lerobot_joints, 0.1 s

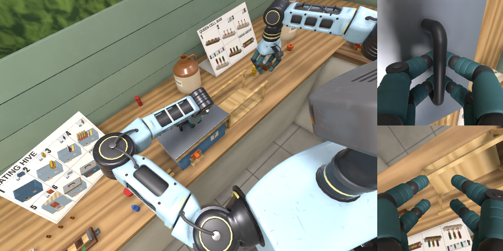R joints 117 35 -113 73 113 -90 -47, 561 -222 1126, 0 0 -100, 16 99 0, 27, tips 19 -22 131, 19 21 131, -19 21 131, -19 -22 132. L joints 106 39 -110 112 -111 79 97, 522 158 1031, 44 17 -88, 83 31 47, 0, tips 19 4 129, 19 -5 130, -19 -6 131, -19 3 130. Torso joints 751. Base. Camera 32 237 1673, 58 -8 -81, -35 -93 -15
{"right_j1.pos": 116.9, "right_j2.pos": 34.7, "right_j3.pos": -113.0, "right_j4.pos": 73.1, "right_j5.pos": 112.7, "right_j6.pos": -89.7, "right_j7.pos": -46.8, "right_grip.pos": 24, "right_thumb_x.pos": 18.6, "right_thumb_y.pos": -21.5, "right_thumb_z.pos": 130.9, "right_index_x.pos": 18.6, "right_index_y.pos": 21.4, "right_index_z.pos": 131.5, "right_middle_x.pos": -18.6, "right_middle_y.pos": 21.4, "right_middle_z.pos": 131.4, "right_ring_x.pos": -18.6, "right_ring_y.pos": -21.7, "right_ring_z.pos": 131.5, "left_j1.pos": 106.0, "left_j2.pos": 39.4, "left_j3.pos": -109.7, "left_j4.pos": 112.3, "left_j5.pos": -110.7, "left_j6.pos": 78.9, "left_j7.pos": 96.7, "left_grip.pos": 0, "left_thumb_x.pos": 18.6, "left_thumb_y.pos": 3.9, "left_thumb_z.pos": 128.7, "left_index_x.pos": 18.6, "left_index_y.pos": -4.6, "left_index_z.pos": 130.4, "left_middle_x.pos": -18.6, "left_middle_y.pos": -5.6, "left_middle_z.pos": 130.5, "left_ring_x.pos": -18.6, "left_ring_y.pos": 3.2, "left_ring_z.pos": 129.7, "t1.pos": 750.8, "forward.pos": 0.0, "left.pos": 0.0, "turn_left.pos": 0.0}

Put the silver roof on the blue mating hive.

{"right_j1.pos": 116.9, "right_j2.pos": 34.8, "right_j3.pos": -113.0, "right_j4.pos": 73.2, "right_j5.pos": 112.7, "right_j6.pos": -89.7, "right_j7.pos": -46.8, "right_grip.pos": 24, "right_thumb_x.pos": 18.6, "right_thumb_y.pos": -21.6, "right_thumb_z.pos": 130.8, "right_index_x.pos": 18.6, "right_index_y.pos": 20.6, "right_index_z.pos": 131.0, "right_middle_x.pos": -18.6, "right_middle_y.pos": 20.9, "right_middle_z.pos": 131.3, "right_ring_x.pos": -18.6, "right_ring_y.pos": -21.0, "right_ring_z.pos": 131.4, "left_j1.pos": 105.4, "left_j2.pos": 39.3, "left_j3.pos": -110.0, "left_j4.pos": 112.5, "left_j5.pos": -111.4, "left_j6.pos": 78.6, "left_j7.pos": 97.2, "left_grip.pos": 0, "left_thumb_x.pos": 18.6, "left_thumb_y.pos": -14.3, "left_thumb_z.pos": 118.1, "left_index_x.pos": 18.6, "left_index_y.pos": 27.4, "left_index_z.pos": 107.1, "left_middle_x.pos": -18.6, "left_middle_y.pos": 26.4, "left_middle_z.pos": 107.2, "left_ring_x.pos": -18.6, "left_ring_y.pos": -26.8, "left_ring_z.pos": 107.6, "t1.pos": 750.9, "forward.pos": 0.0, "left.pos": -0.1, "turn_left.pos": 0.0}
